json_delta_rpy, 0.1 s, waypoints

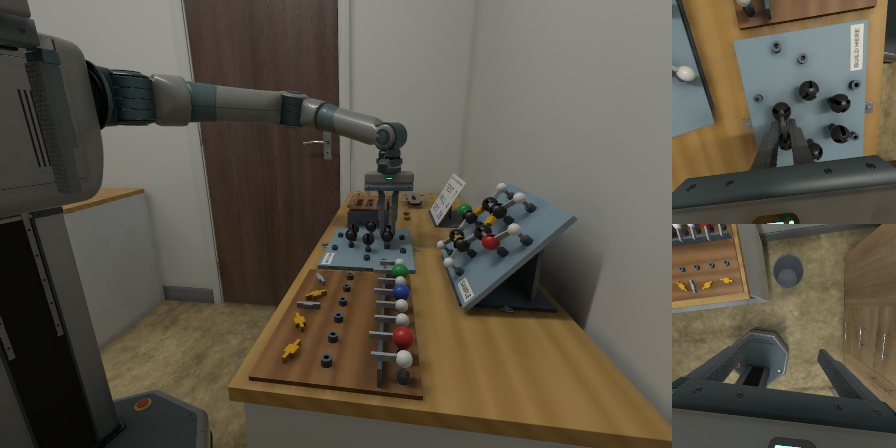R 453 -172 288, 0 0 -100, 0 -100 0, 128. L 598 571 48, 0 0 -100, -96 -27 0, 19. Base. Camera 834 -285 337, -40 87 -29, 91 42 -2

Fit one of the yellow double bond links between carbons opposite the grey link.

{"right": {"position": {"x": -0.1, "y": -0.5, "z": -0.1}, "rotation": {"roll": 0.1, "pitch": -0.1, "yaw": 0.0}}, "left": {"position": {"x": -0.3, "y": 0.1, "z": 1.5}, "rotation": {"roll": 0.1, "pitch": -0.1, "yaw": -0.5}}, "base": {"forward": 0.1, "left": 0.0, "turn_left": 0.0}}
